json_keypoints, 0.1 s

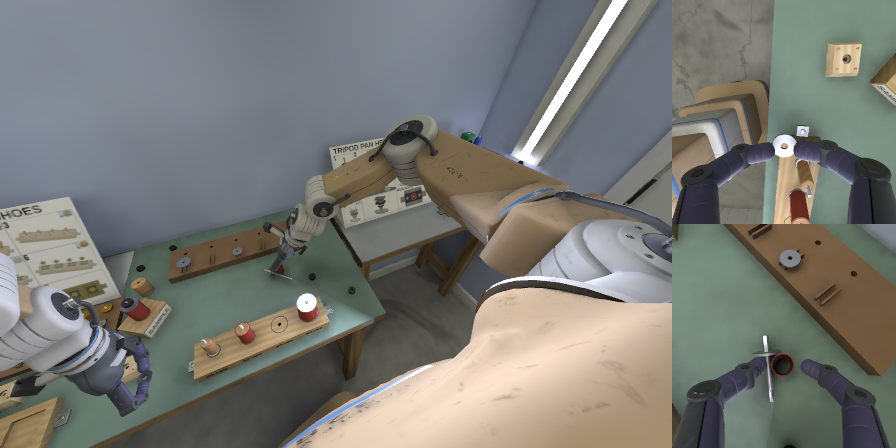R 526 -162 59, 41 29 -87, 56 -83 -1, 34, tips 0 -26 146, 0 25 147. L 378 168 120, 0 0 -100, 99 -11 0, 17, tips 0 17 131, 0 -16 131. Base. Camera 85 -50 613, 58 -44 -69, -60 -80 0
{"right": {"points": [476.6, -196.6, 163.2, 510.7, -139.7, 59.5, 541.2, -184.9, 59.1], "thumb": [0.0, -25.8, 146.5], "index": [0.0, 25.2, 146.7]}, "left": {"points": [377.5, 167.2, 239.8, 396.3, 165.7, 119.9, 359.9, 169.6, 119.7], "thumb": [0.0, 17.1, 130.5], "index": [0.0, -16.1, 130.5]}, "base": [0.0, 0.0, 0.000]}

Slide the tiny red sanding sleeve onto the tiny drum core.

{"right": {"points": [476.7, -195.9, 150.9, 511.1, -138.8, 47.5, 541.8, -184.2, 47.1], "thumb": [0.0, -26.1, 146.6], "index": [0.0, 25.5, 146.7]}, "left": {"points": [377.4, 167.3, 239.8, 388.7, 166.6, 119.9, 367.2, 168.9, 119.8], "thumb": [0.0, 12.0, 127.2], "index": [0.0, -8.4, 126.8]}}
